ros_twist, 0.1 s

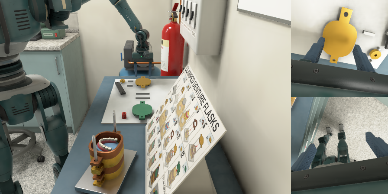R 378 -176 1225, 0 0 -100, 0 -100 0, 110. L 103 623 909, 2 -1 -100, -64 -77 0, 64. Base. Camera 1038 -150 1347, -69 58 -43, 65 76 0

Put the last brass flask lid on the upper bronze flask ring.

right_twist: {linear: {x: 0.000, y: 0.000, z: 0.000}, angular: {x: 0.00, y: 0.00, z: 0.00}}
right_gripper: {position: 0.110}
left_twist: {linear: {x: -0.002, y: 0.003, z: -0.029}, angular: {x: 0.00, y: 0.00, z: 0.00}}
left_gripper: {position: 0.102}
cmd_vel: {linear: {x: 0.000, y: 0.000}, angular: {z: 0.00}}
